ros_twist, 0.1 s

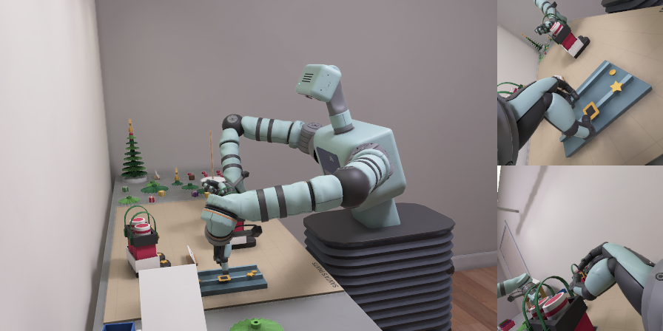R 524 -1 154, 4 100 2, 92 -4 40, 3, tips 15 29 90, 15 51 92, 5 37 62. L 570 374 52, 0 0 -100, -1 100 0, 22, tips 14 -15 91, 14 -63 92, 6 -36 63. Base. Camera 738 1494 539, -20 -96 -20, -98 22 -3

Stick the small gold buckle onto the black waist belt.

right_twist: {linear: {x: 0.000, y: 0.000, z: 0.000}, angular: {x: 0.00, y: 0.00, z: 0.00}}
right_gripper: {position: 0.002}
right_thumb: {thumb_x: 0.000, thumb_y: 0.000, thumb_z: 0.000}
right_index: {index_x: 0.000, index_y: 0.000, index_z: 0.000}
right_middle: {middle_x: 0.000, middle_y: 0.000, middle_z: 0.000}
left_twist: {linear: {x: -0.029, y: 0.002, z: -0.054}, angular: {x: 0.00, y: 0.00, z: 0.00}}
left_gripper: {position: 0.022}
left_thumb: {thumb_x: 0.000, thumb_y: 0.000, thumb_z: 0.000}
left_index: {index_x: 0.000, index_y: 0.000, index_z: 0.000}
left_middle: {middle_x: 0.000, middle_y: 0.000, middle_z: 0.000}
cmd_vel: {linear: {x: 0.000, y: 0.000}, angular: {z: 0.00}}
